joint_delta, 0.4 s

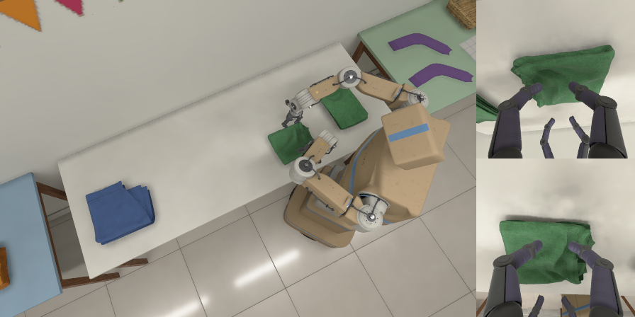R joints 99 -1 -119 62 -68 20 -80, 468 -119 93, 0 0 -100, -58 -82 0, 42, tips 0 -30 146, 0 29 146. L joints 91 -7 -102 102 -72 -22 66, 341 -28 92, 28 -20 -94, 65 76 3, 42, tips 0 30 146, 0 -29 147. Torso joints 498. Base. Camera 364 613 1512, 18 -28 -94, -88 -48 -2

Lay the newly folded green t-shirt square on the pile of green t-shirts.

R503495500494498505498501t500500500i500500500 L509504495506508506556499t500500500i500500500 T497 B500500500
